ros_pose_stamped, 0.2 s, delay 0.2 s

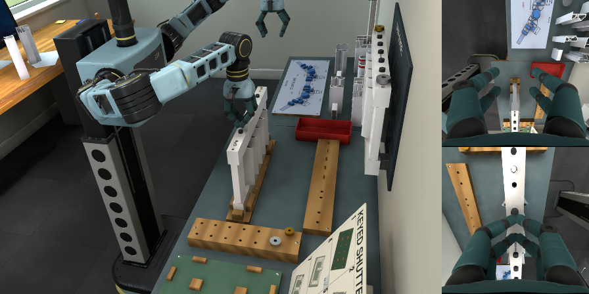R 441 -116 263, 0 0 -100, -100 0 0, 0, tips 18 -4 130, 19 7 131, -19 7 130, -19 -5 131. L 437 384 351, 1 0 -100, 100 1 1, 50, tips 18 33 131, 19 -33 131, -19 -33 131, -19 33 131. Base. Camera 733 -1051 834, -30 77 -56, 95 30 -10
right_pose: {position: {x: 0.4411, y: -0.1162, z: 0.2628}, orientation: {x: -0.708, y: 0.706, z: -0.001, w: 0.002}}
right_gripper: {position: 0.0000}
right_thumb: {thumb_x: 0.0180, thumb_y: -0.0043, thumb_z: 0.1303}
right_index: {index_x: 0.0186, index_y: 0.0066, index_z: 0.1314}
right_middle: {middle_x: -0.0186, middle_y: 0.0066, middle_z: 0.1303}
right_ring: {ring_x: -0.0186, ring_y: -0.0047, ring_z: 0.1306}
left_pose: {position: {x: 0.4367, y: 0.3838, z: 0.3508}, orientation: {x: 0.705, y: 0.710, z: 0.001, w: 0.004}}
left_gripper: {position: 0.0496}
left_thumb: {thumb_x: 0.0185, thumb_y: 0.0328, thumb_z: 0.1306}
left_index: {index_x: 0.0186, index_y: -0.0330, index_z: 0.1314}
left_middle: {middle_x: -0.0186, middle_y: -0.0333, middle_z: 0.1312}
left_ring: {ring_x: -0.0186, ring_y: 0.0328, ring_z: 0.1306}
base: {forward: 0.0000, left: 0.0000, turn_left: 0.000}

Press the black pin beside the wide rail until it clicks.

right_pose: {position: {x: 0.4416, y: -0.1215, z: 0.2441}, orientation: {x: -0.708, y: 0.706, z: -0.002, w: 0.000}}
right_thumb: {thumb_x: 0.0190, thumb_y: 0.0002, thumb_z: 0.1289}
right_index: {index_x: 0.0186, index_y: -0.0022, index_z: 0.1275}
right_middle: {middle_x: -0.0186, middle_y: 0.0016, middle_z: 0.1283}
right_ring: {ring_x: -0.0186, ring_y: 0.0003, ring_z: 0.1276}
left_pose: {position: {x: 0.4370, y: 0.3849, z: 0.3499}, orientation: {x: 0.705, y: 0.710, z: 0.001, w: 0.003}}
left_gripper: {position: 0.0495}
left_thumb: {thumb_x: 0.0185, thumb_y: 0.0331, thumb_z: 0.1301}
left_index: {index_x: 0.0186, index_y: -0.0329, index_z: 0.1315}
left_middle: {middle_x: -0.0186, middle_y: -0.0333, middle_z: 0.1313}
left_ring: {ring_x: -0.0186, ring_y: 0.0327, ring_z: 0.1306}
base: {forward: 0.0001, left: 0.0001, turn_left: 0.000}
